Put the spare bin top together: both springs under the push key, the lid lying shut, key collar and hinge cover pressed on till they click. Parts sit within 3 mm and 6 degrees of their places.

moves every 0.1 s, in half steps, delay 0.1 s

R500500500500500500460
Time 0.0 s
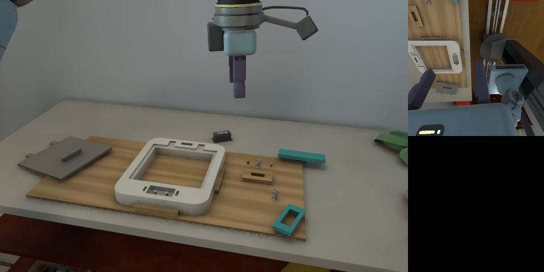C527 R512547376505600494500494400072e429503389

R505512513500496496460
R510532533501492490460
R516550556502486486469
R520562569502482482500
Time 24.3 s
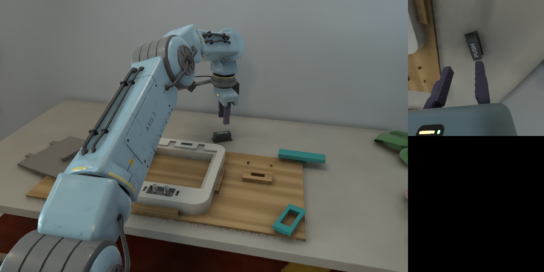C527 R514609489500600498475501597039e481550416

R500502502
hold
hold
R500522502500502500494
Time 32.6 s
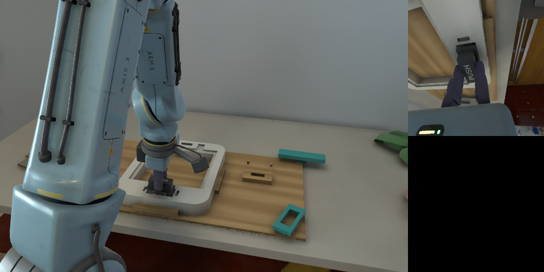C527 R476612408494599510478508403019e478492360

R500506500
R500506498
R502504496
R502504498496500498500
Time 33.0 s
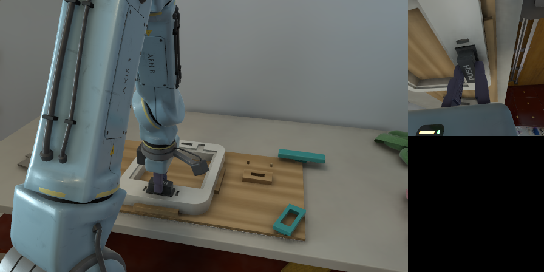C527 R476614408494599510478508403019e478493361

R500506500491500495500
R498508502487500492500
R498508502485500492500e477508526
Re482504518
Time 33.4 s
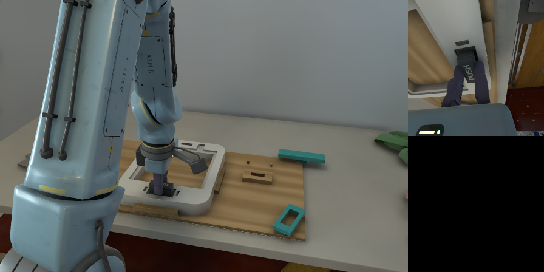C527 R476615408498600501478501403019e475494365

hold
R500500500
hold
hold
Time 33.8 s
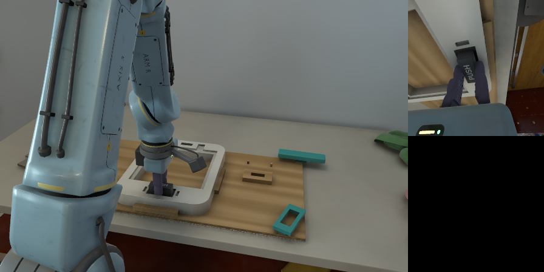C527 R476615408499600500478500402019e474494366

hold
R500500500500500500511
hold
hold
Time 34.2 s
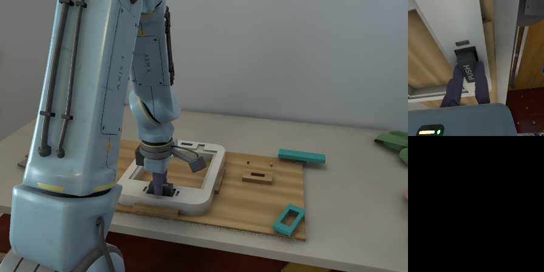C527 R476615408499600500478500402024e474494366

hold
R500490498
R498474496
R498460496
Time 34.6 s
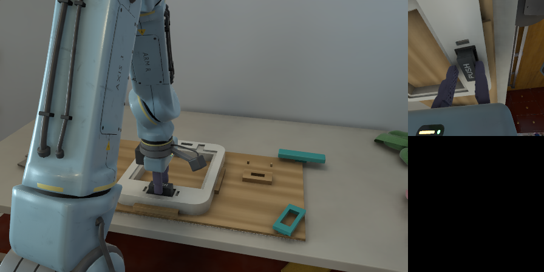C527 R476613407499600500478500403030e473493364

R500452500
R500462500
R500482500
R500496500
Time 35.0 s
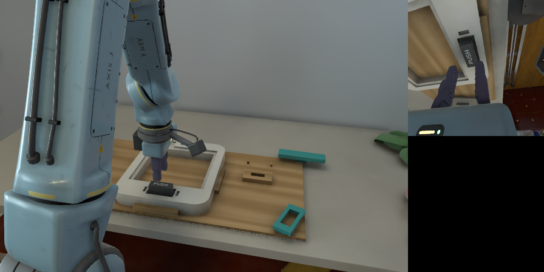C527 R476605407499600500478500403030e471490357

hold
hold
B500504500
B500514500
B501527500
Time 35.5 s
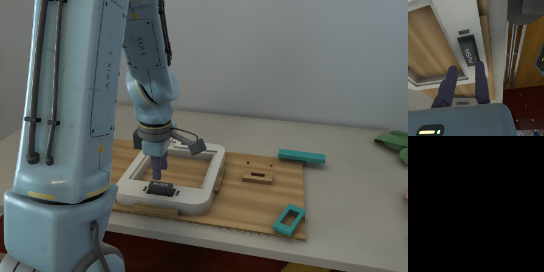C527 R475605407499600500478500403030e469490358

B501540500
B500550500
B501557500
B501559500
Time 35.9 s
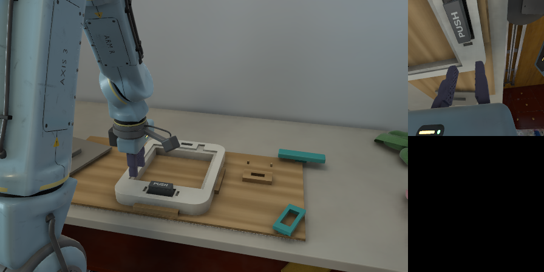C527 R457605411499600500478500402030e450490362

B501559500
B501552500
B500542500
B500531500
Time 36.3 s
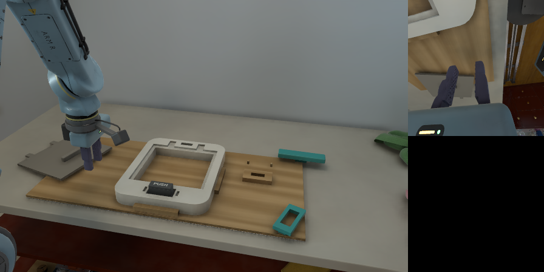C527 R434605417499600500478499402030e427490367

B501517500
hold
hold
hold
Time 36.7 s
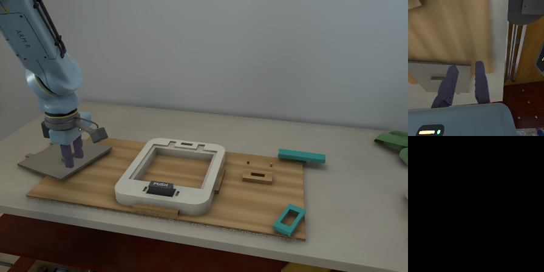C527 R428605419499600500478500402030e423490369

hold
hold
R497500508498490496500
R494500515497480490500
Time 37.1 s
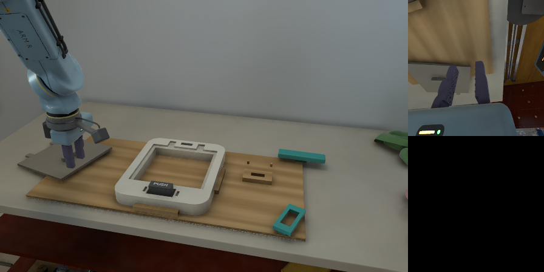C527 R428605419499600500478500402030e423490369

R489498523498474486500
R489498527498470484500
R489498529498468482500
R488498531498466480500
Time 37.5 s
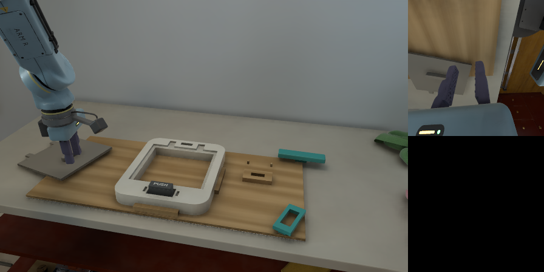C527 R426605424510599498499499400030e419491373

R489498529500466482500
R488498531500466482500
R490498531502466482500
R488498531504466480500
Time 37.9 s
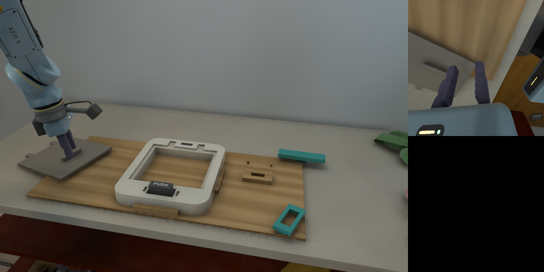C527 R424604430524597502524496403030e415493377

R488498531506468483500
R486496531506466483500
R488496531506466483500
R488498533508466483500
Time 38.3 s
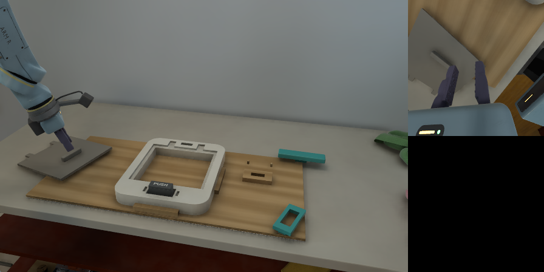C527 R421604437535593514547495412030e410494379

R488498533510466485500
R486498533510466485500
R484496532512466485500
R484496532512466485500
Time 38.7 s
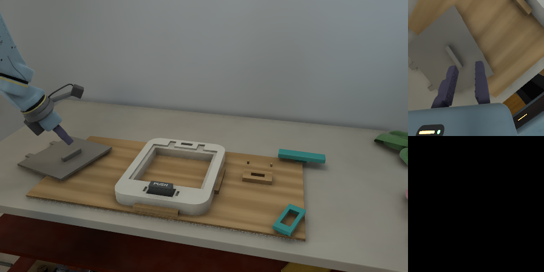C527 R419603444540587529567494426030e406494381

R486496531514466487500
R488498531513468489500
R491502525509476491500
R492504517507484493500
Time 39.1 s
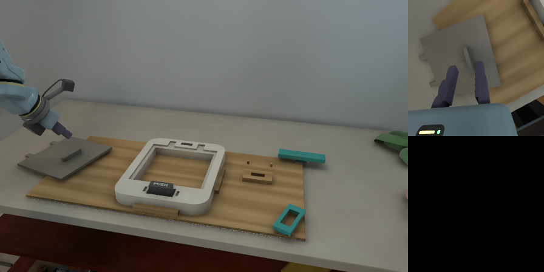C527 R416603451539580546582493444030e403495382

R495504509504490496500
hold
hold
hold
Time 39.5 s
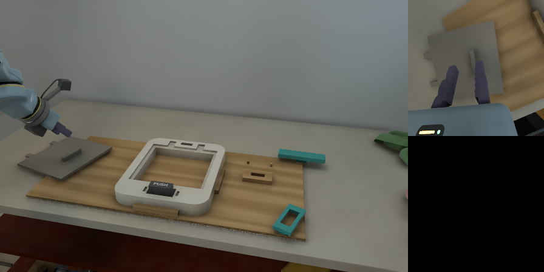C527 R415604453538578550585492449030e403496383

R500524502500500500495
R502550502
R503560506
R505554507500502502500
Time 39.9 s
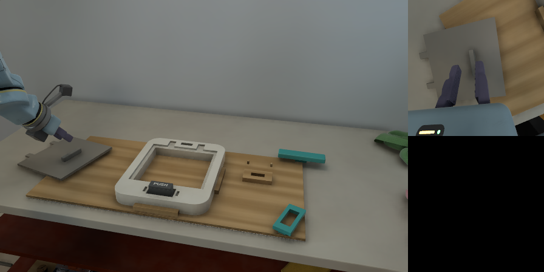C527 R415610453538578550585492449025e402500390

R505546511
R503534512500500500500
R501518506
hold
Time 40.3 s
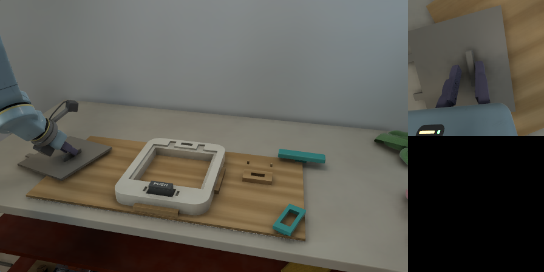C527 R416619455538578550585492448025e403505397

hold
R500500500500500500475
hold
hold
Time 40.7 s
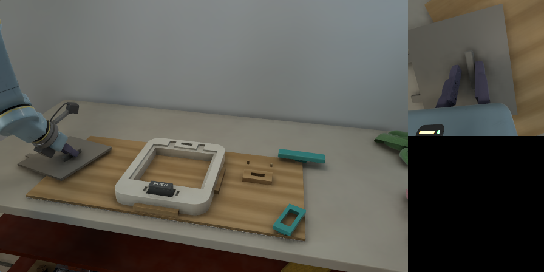C527 R416619455538578550585492448025e403505397

hold
hold
hold
R500496500
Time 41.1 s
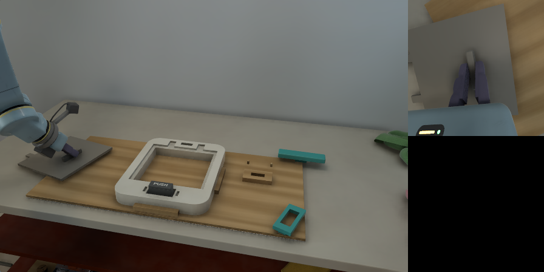C527 R416619455538578550585492448011e403505397

R500476500
R500458500
R500468500
R500488500
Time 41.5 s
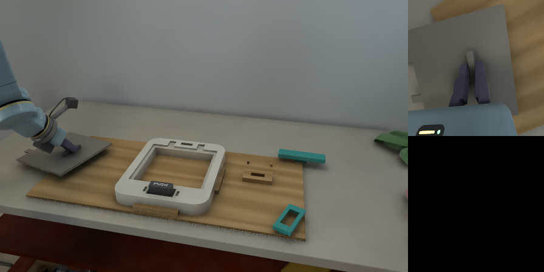C527 R416614455537578550585492448011e402502392

hold
hold
hold
hold
R500470500
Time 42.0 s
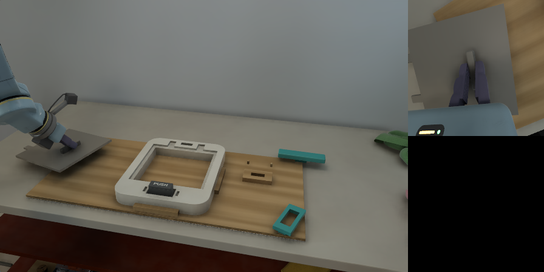C527 R416613455538578550585492448011e402501392

R506444499500502500500
R529440489500514502500
R556460482500528502500
R569480480502536502500
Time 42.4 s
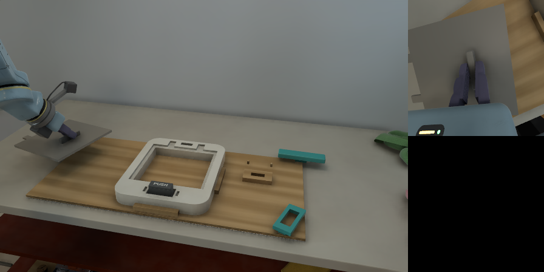C527 R419605454539578548583493445011e403497385

R571494476502538502500
R571504476500538500500
R571504476500538500500
R571502476500538502500
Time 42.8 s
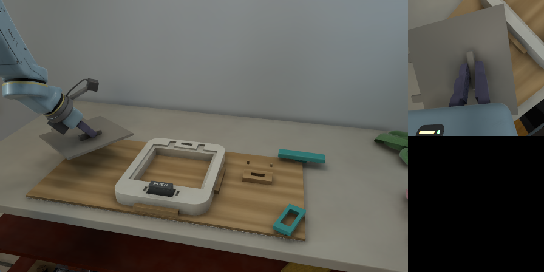C527 R434602449550579536565494424011e407496383

R569502476502536502500
R569502476502536500500
R571502476502538500500
R571502474502538502500
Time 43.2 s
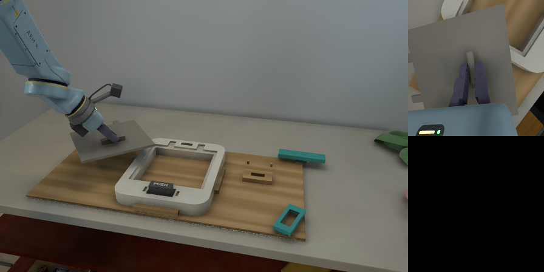C527 R449603444557579522541495409011e411497385

R571502474502538502500
R569502476502538500500
R567502475500536500500
R567502475502536500500
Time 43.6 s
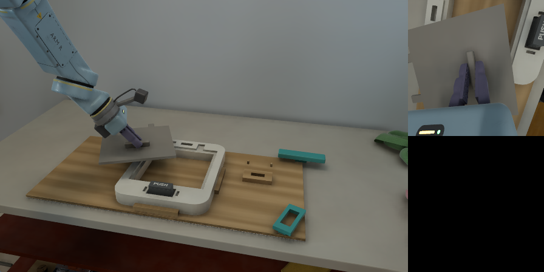C527 R466603437561579504511497401011e418499389

R569504476502536500500
R563506477502534500500
R555512480502530500500
R534524486500520500500
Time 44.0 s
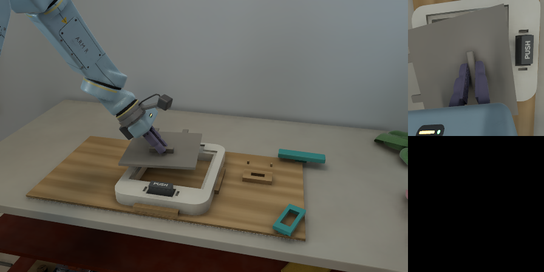C527 R480605432559580489484498401011e425502392

R517536494500510500500
R506528499
R502512500
R498504500
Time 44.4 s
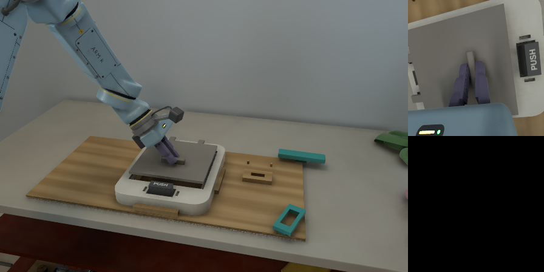C527 R483610431558580485477498403011e427505396

hold
hold
R500500500
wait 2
R500500498
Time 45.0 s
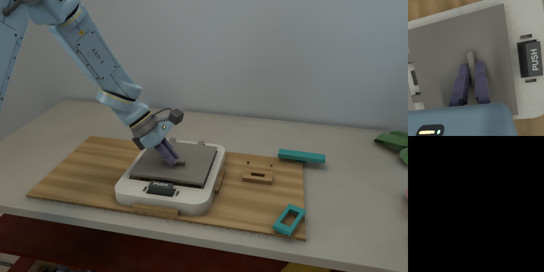C527 R483611431559580485477498403011e427506396

R500498496
R500500498504500500500
R498504500506500503500
R498508500
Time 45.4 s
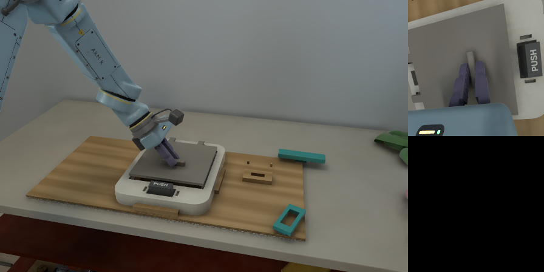C527 R483611430558580486477500403011e427505396

R500508500502500500500
R502506498
R502504496
R502504498
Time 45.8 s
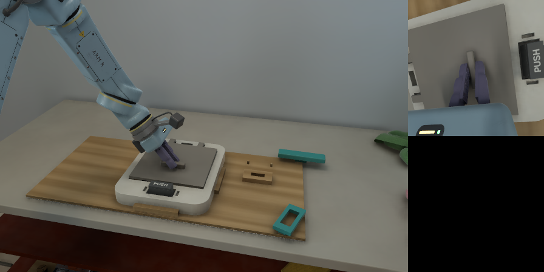C527 R483613430558581487477501403011e427506396

R500504500498500498500
R500506502496500498500
R498506502496500498500
hold
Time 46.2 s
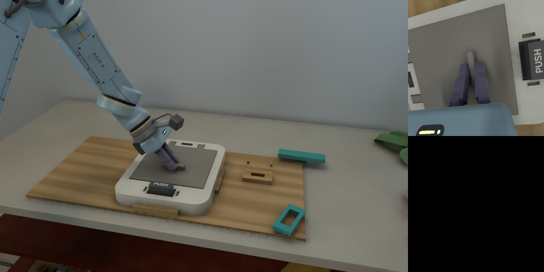C527 R483614430559579486477499403011e426507398

hold
hold
R500500500498500500511
hold
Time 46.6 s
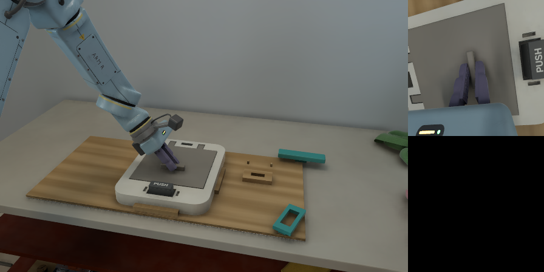C527 R483614430559579485477499403014e426507398

hold
hold
R500498500
R500482498502500500500
R505466494502498500535
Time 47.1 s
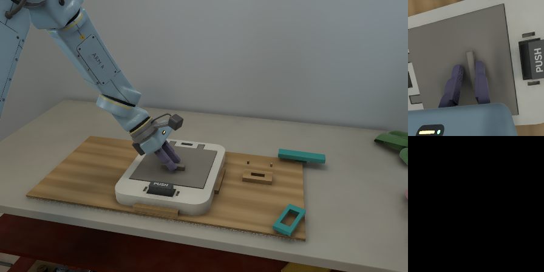C527 R483614430559579485477498403022e426506397

R526462481502488500500
R550470469500476500500
R567484459500466500500
R571494456500464500500
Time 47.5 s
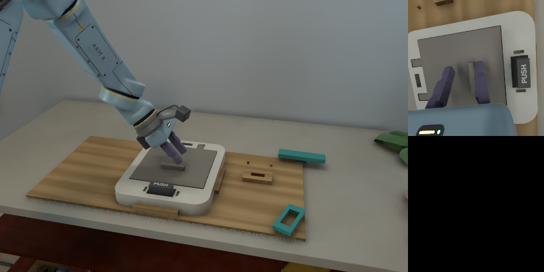C527 R490606425560579493490499401050e429501389

R565498459500468500500
R552498468500472500500
R548500469500474500500
R546500471500478500500
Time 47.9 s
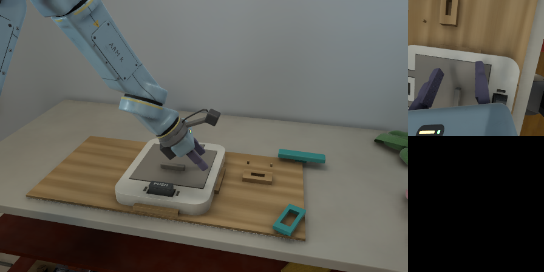C527 R503606417560580507513499401057e433500385

R544500471500478500500
R543498473500478500500
R543498473500478500500
R543498475500476500500
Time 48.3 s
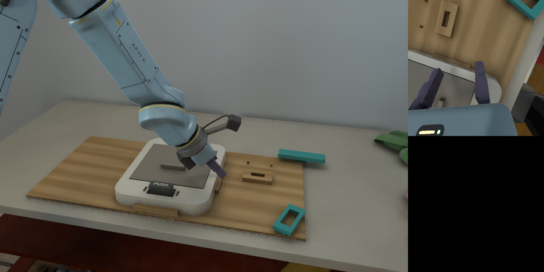C527 R513606410558580517529499404057e444499376

R543498473500476500500
R543498473500478500500
R543498475500478500500
R543500473502476500500
